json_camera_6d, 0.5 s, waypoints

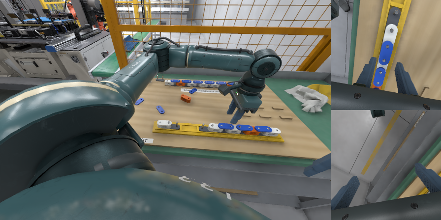R 366 169 231, 0 72 69, -64 -53 55, 110. L 262 24 462, 0 71 70, 9 -70 71, 38. Base. Head 50 44. Camera 460, 0 -72 -69
{"right": {"position": [0.366, 0.169, 0.231], "rotation": [-0.768, 0.444, -0.462, -0.641, -0.533, 0.552], "gripper": 0.110}, "left": {"position": [0.262, 0.024, 0.462], "rotation": [-0.996, -0.061, 0.060, 0.086, -0.699, 0.710], "gripper": 0.038}, "base": [0.000, 0.000, 0.000], "head": [0.874, 0.768]}

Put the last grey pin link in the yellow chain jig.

{"right": {"position": [0.366, 0.169, 0.231], "rotation": [-0.768, 0.444, -0.462, -0.641, -0.533, 0.552], "gripper": 0.110}, "left": {"position": [0.262, 0.024, 0.462], "rotation": [-0.996, -0.060, 0.061, 0.086, -0.699, 0.710], "gripper": 0.038}, "base": [-0.032, 0.046, -0.161], "head": [0.873, 0.768]}
